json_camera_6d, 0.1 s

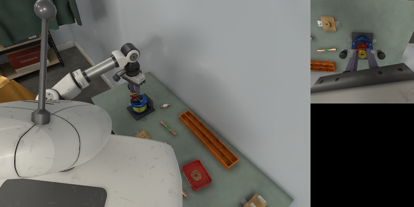R -102 -61 958, 1 67 74, -78 -46 43, 27. Camera 826, -1 -67 -74
{"arm": {"position": [-0.102, -0.061, 0.958], "rotation": [-0.625, 0.580, -0.522, -0.781, -0.457, 0.426], "gripper": 0.027}}

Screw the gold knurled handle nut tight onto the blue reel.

{"arm": {"position": [-0.103, -0.061, 0.958], "rotation": [-0.624, 0.580, -0.523, -0.781, -0.457, 0.425], "gripper": 0.035}}
